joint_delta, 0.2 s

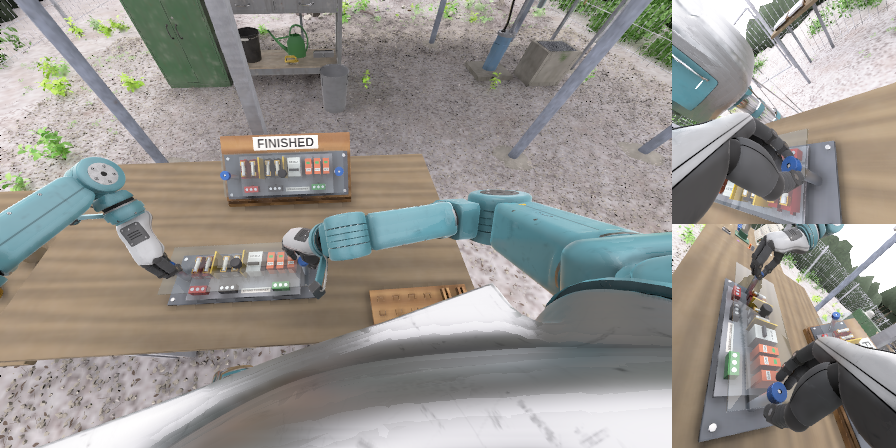R joints 49 30 -80 126 21 -76 53, 346 -16 89, 0 1 -100, 80 60 0, 33, tips 15 24 124, 22 72 126, 4 70 125. L joints 68 39 -74 67 100 -105 -131, 429 287 88, 0 0 -100, 93 37 0, 13, tips 20 -32 124, 22 -64 125, 5 -57 124. Torso joints 384. Base. Head -18 57. Camera 111 -23 587, 52 -17 -84, -31 -95 0

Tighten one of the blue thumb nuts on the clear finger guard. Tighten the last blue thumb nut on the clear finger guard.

R500496498497500495500499t500500500i499498500 L505491487501476478443487t495470487i499520492m500507497 B500500500
